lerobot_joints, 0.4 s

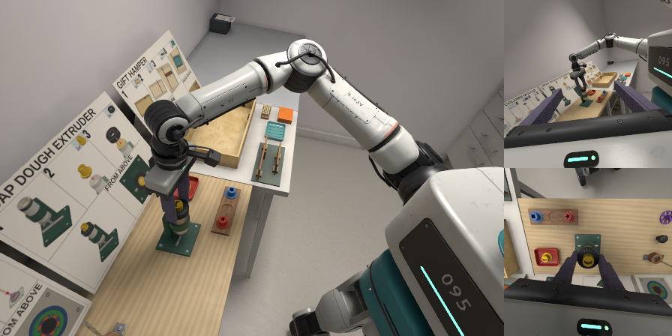R joints -59 137 51 79 -64 79 -125, 534 -328 147, 0 0 -100, 49 87 1, 50. L joints 11 61 8 136 129 -49 138, 347 102 348, 22 -97 -7, -97 -21 -10, 128. Torso joints 367. Base. Camera 497 73 721, -21 -65 -73, -98 19 12
{"right_j1.pos": -58.6, "right_j2.pos": 136.8, "right_j3.pos": 50.8, "right_j4.pos": 79.3, "right_j5.pos": -64.5, "right_j6.pos": 78.9, "right_j7.pos": -124.8, "right_grip.pos": 39, "left_j1.pos": 11.4, "left_j2.pos": 61.2, "left_j3.pos": 8.1, "left_j4.pos": 135.9, "left_j5.pos": 128.6, "left_j6.pos": -48.9, "left_j7.pos": 137.8, "left_grip.pos": 100, "t1.pos": 366.5, "forward.pos": 0.0, "left.pos": 0.0, "turn_left.pos": 0.0}

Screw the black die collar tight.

{"right_j1.pos": -56.2, "right_j2.pos": 138.8, "right_j3.pos": 45.6, "right_j4.pos": 78.9, "right_j5.pos": -60.7, "right_j6.pos": 76.5, "right_j7.pos": -77.0, "right_grip.pos": 31, "left_j1.pos": 11.4, "left_j2.pos": 61.1, "left_j3.pos": 8.0, "left_j4.pos": 135.9, "left_j5.pos": 128.6, "left_j6.pos": -49.0, "left_j7.pos": 137.7, "left_grip.pos": 100, "t1.pos": 366.9, "forward.pos": 0.1, "left.pos": 0.0, "turn_left.pos": 0.0}
